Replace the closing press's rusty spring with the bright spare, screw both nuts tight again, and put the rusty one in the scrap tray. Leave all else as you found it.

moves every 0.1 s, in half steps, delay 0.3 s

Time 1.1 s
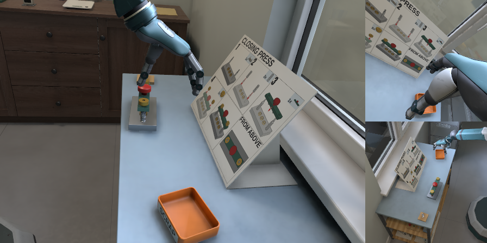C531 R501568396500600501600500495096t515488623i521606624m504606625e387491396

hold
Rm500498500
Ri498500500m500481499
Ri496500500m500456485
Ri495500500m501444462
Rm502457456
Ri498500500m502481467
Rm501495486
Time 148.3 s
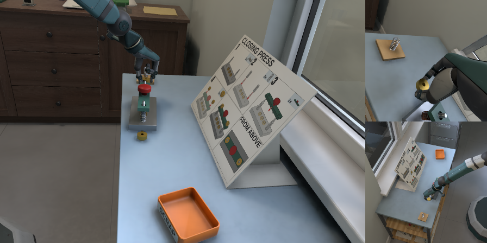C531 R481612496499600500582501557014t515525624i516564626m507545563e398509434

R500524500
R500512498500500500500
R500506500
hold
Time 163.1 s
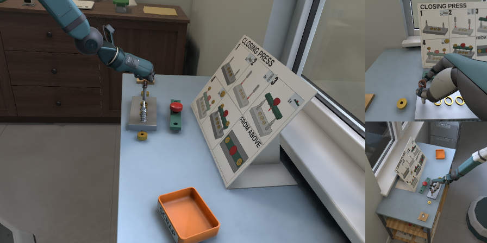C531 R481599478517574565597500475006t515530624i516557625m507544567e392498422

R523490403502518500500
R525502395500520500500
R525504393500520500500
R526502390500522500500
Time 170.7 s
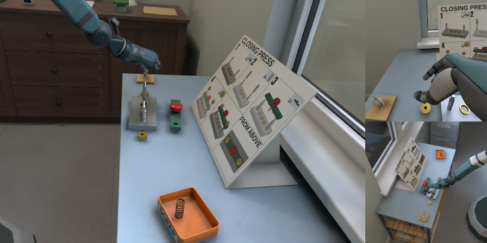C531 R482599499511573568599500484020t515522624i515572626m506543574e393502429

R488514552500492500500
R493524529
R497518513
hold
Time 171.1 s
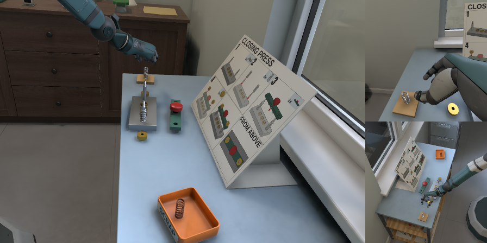C531 R478600517504573569600500494020t515522624i515572626m506543574e394507437

hold
R500500498500500500500
hold
hold
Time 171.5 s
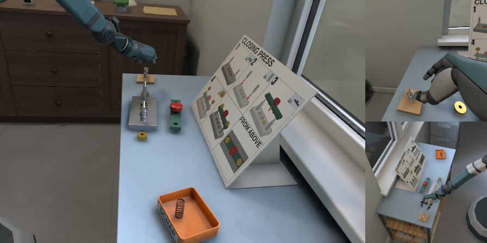C531 R477603520503572569600500495020t515522624i515572626m506543574e395510439

R500510510500498500500t500502500i500496499m500501500
R501522522t501506499i501492498m500501498
R500536533500496500500t500501500i500497499m500501500
R499542537500496500500t500504499i500495499m500500499
R500542533500496500500t499498501i499503501m500500501
R500536525t500502500i500499500
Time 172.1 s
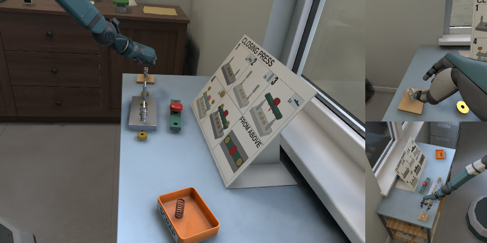C531 R477605522503572569600500496017t515524624i515568625m506544574e396512441

R500524516t500498501i500503501
R500514508501498498500
R501506504
R500502500500500500500
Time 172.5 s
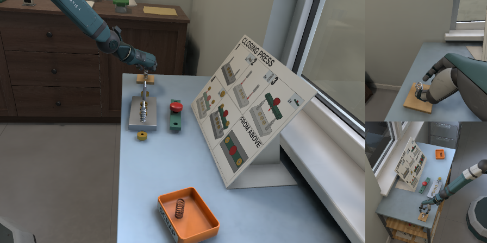C531 R477613528500572569600501499015t515525624i515567625m506544574e398519446

hold
hold
Rt500506500i500495500
hold
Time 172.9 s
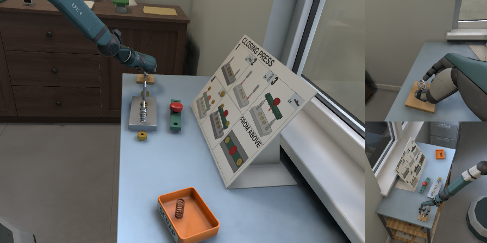C531 R477615530501572569600500499017t515524625i516569625m506544574e399521447

Rt500506500i500495500
Rt500505500i500495500
Rt500505500i500495500
Rt500505500i500495500
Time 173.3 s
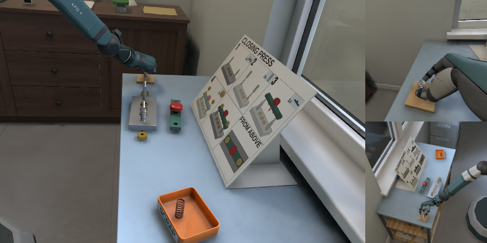C531 R477615530500572569600500499010t515529625i516565626m506544574e399521447

Rt500502499i500497499
Rt500506498i501494498m500500499
Rt501510496i502490496m500500497
Rt501511497
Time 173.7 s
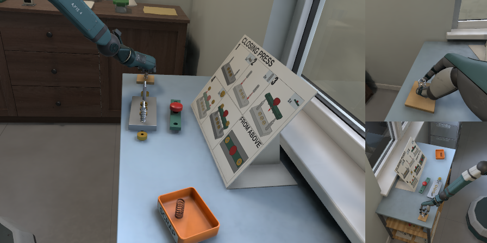C531 R477615530500572569600500499006t515532625i515562626m506544574e399521447

R500498500t501511497i501490497m500500497
R500488500m500500497
R500476500m500500497
R500458500m500500497
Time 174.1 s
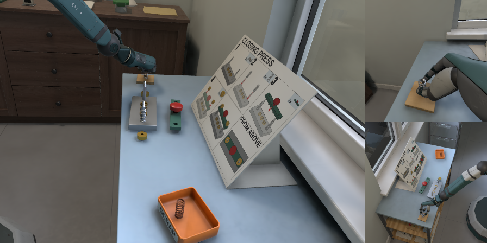C531 R477615530500572569600500499004t515533624i516560625m506544571e399521447

R500444498
R501426489m500500497
R502418477500502500500
R503426448500506500500
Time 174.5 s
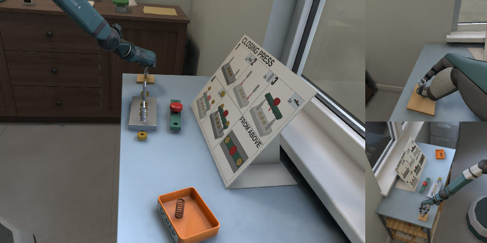C531 R477609530500572569600500499004t515533624i515561625m506544568e398518446

R505446420500510500500m500500497
R506470402500514500500
R506490393499514502500
R507498389498516500500
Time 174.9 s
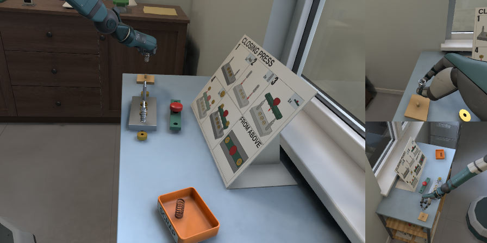C531 R478594522503572569600500496004t515533624i515561625m506544566e393508439

R509500388500516500500
R509502395500516500500
R508502407500514500500
R507502422498512500500
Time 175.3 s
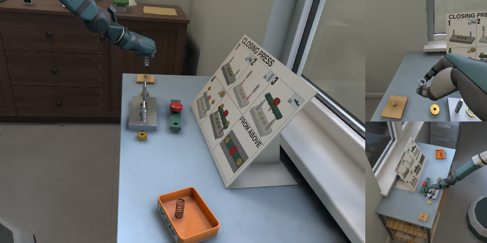C531 R479591500510572568599500485004t515533624i515561625m507544563e389499429

R505504439498510500500
R505512462
R503518479500504500500
hold
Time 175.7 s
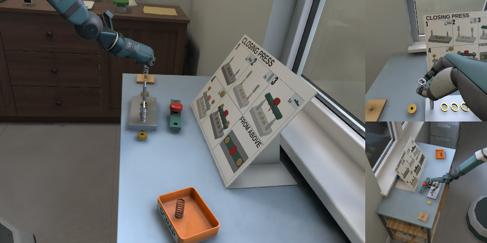C531 R481591482517572567597500476004t515533624i515561625m507544563e387495421

hold
hold
R500504500
R500508500
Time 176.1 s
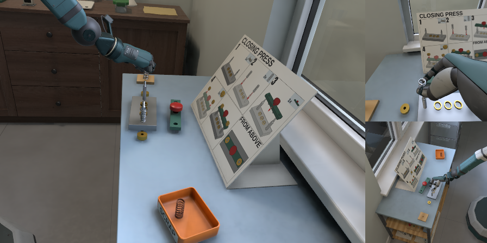C531 R481594478518572567596500473004t515533624i515561625m507544563e388495420

R500510500
R500512500
R500516500
R500518500
R498518500
